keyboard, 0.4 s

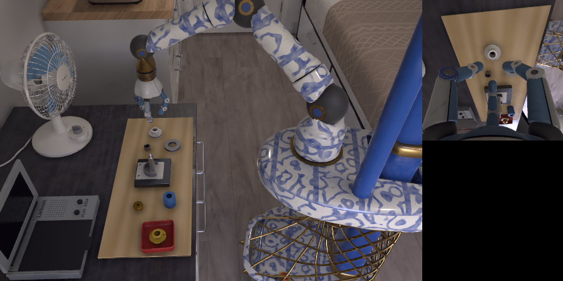R -208 800 983, 0 100 -1, 84 0 -55, 40, tips 0 -28 146, 25 14 146, -24 13 146. Base. Camera 911, -1 69 73, 100 1 0

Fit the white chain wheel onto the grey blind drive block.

> a2 f35 w6
